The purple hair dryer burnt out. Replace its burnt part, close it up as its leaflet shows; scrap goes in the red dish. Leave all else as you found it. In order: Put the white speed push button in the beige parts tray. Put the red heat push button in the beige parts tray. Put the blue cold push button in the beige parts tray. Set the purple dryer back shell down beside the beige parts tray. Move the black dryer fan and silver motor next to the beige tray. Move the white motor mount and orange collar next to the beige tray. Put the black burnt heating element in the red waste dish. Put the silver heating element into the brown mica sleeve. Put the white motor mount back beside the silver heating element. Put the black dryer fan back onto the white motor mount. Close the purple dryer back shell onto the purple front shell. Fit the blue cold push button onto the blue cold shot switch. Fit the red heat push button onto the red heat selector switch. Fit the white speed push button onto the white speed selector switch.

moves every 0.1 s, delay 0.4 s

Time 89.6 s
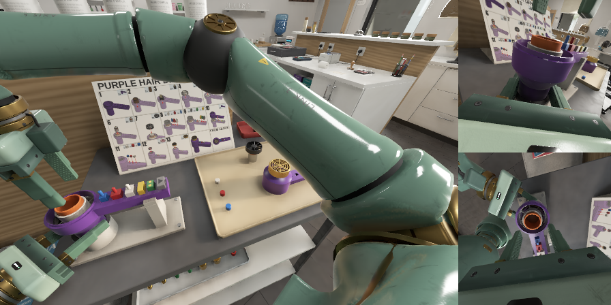C538 R431557295500600500464500593056e500508313 L431584297541508591591500459053e405592176 E458539

R543504530
R543505530500500499504
R543506530
R543506530500500499503
R543507530
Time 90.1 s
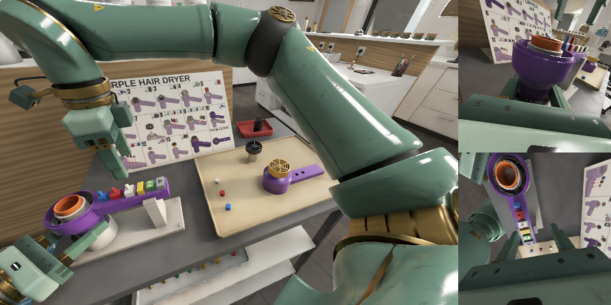C539 R452555311499600500464500593063e521506327 L431584297541508591591500459053e405592176 E458539

R543508530500500499504
R543508530
R542508530500500500503
R542510530
R543511529
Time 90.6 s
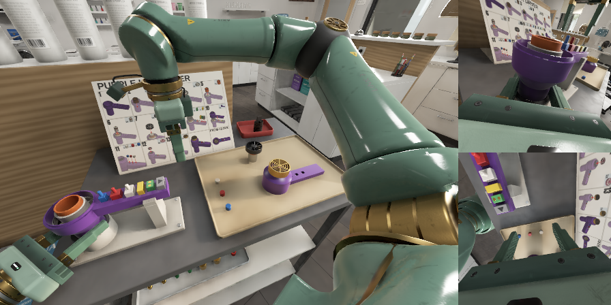C539 R475559328500600500464500593074e546509335 L431584297541508591591500459053e405592176 E458539

R542511529
R541512530
R541514530
R541516529500500499504
R539518528
